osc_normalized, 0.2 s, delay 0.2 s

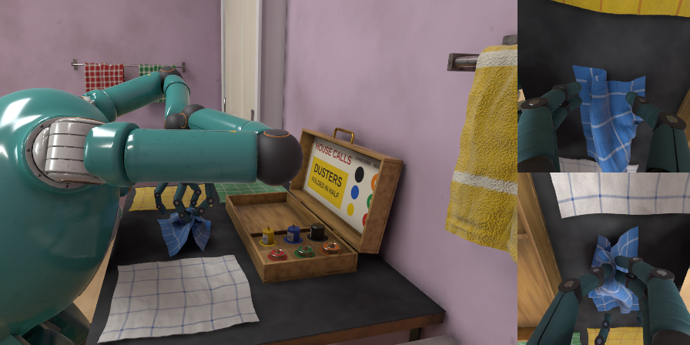R 323 -90 85, 0 0 -100, -98 20 0, 0, tips 0 4 144, 12 23 146, -12 19 145. L 315 80 49, -4 1 -100, 98 -18 -4, 63, tips 0 41 146, 12 -40 147, -12 -40 147. Base. Camera 80 -899 413, 44 86 -25, 89 -45 2

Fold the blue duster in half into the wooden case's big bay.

[0.000, 0.000, 0.000, 0.000, 0.000, 0.000, 1.00, 0.000, 0.000, 0.000, 0.000, 0.000, 0.000, 0.000, 0.000, 0.000, 0.000, 0.000, -0.013, 0.000, 0.000, 0.000, -0.10, 0.000, 0.000, 0.000, 0.000, 0.000, 0.000, 0.000, 0.000, 0.000, 0.000, 0.000, 0.000]
